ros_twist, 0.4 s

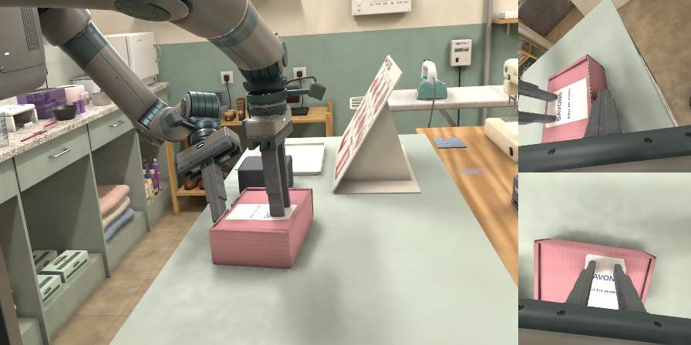R 587 -117 78, 6 -2 -100, -25 -97 0, 34. L 474 -79 48, 16 -74 -66, -85 23 -47, 0. Base. Camera 590 -998 406, -4 96 -29, 100 2 -7

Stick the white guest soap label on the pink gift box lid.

right_twist: {linear: {x: -0.107, y: 0.027, z: -0.005}, angular: {x: 0.00, y: 0.00, z: 0.00}}
right_gripper: {position: 0.034}
left_twist: {linear: {x: 0.000, y: 0.000, z: 0.000}, angular: {x: 0.00, y: 0.00, z: 0.00}}
left_gripper: {position: 0.000}
cmd_vel: {linear: {x: 0.000, y: 0.000}, angular: {z: 0.000}}
